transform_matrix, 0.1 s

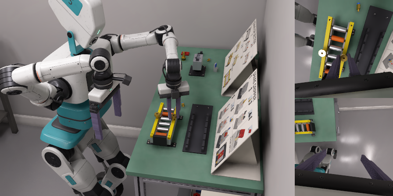R 381 -337 1145, 0 0 -100, 0 -100 0, 128. L 484 41 939, 0 0 -100, 84 54 0, 25. Base. Camera 948 -1203 1956, -35 74 -57, 92 40 -5
right matrix: 1.000 0.000 0.000 0.381 0.000 -1.000 0.001 -0.337 0.000 -0.001 -1.000 1.145; gripper: 0.128
left matrix: -0.541 0.841 0.000 0.484 0.841 0.541 0.004 0.041 0.003 0.002 -1.000 0.939; gripper: 0.025
base: 0.000 0.000 0.000

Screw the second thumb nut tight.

right matrix: 1.000 0.000 0.000 0.381 0.000 -1.000 0.000 -0.337 0.000 0.000 -1.000 1.145
left matrix: -0.117 0.993 -0.007 0.485 0.993 0.117 0.002 0.042 0.003 -0.007 -1.000 0.939; gripper: 0.000
